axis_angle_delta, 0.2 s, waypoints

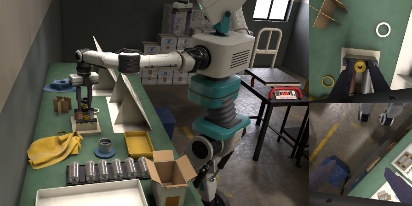R 420 -133 397, 0 0 -100, 0 100 0, 128. L 427 548 91, 0 0 -100, -26 -96 0, 39. Base. Camera -694 1315 769, 59 -68 -43, -72 -68 9

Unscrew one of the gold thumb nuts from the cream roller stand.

right position: 0.0 0.0 0.0
left position: 0.0 0.0 0.0; rotation: -0.01 0.01 -1.00 29.0
base: 0.0 0.0 0.0
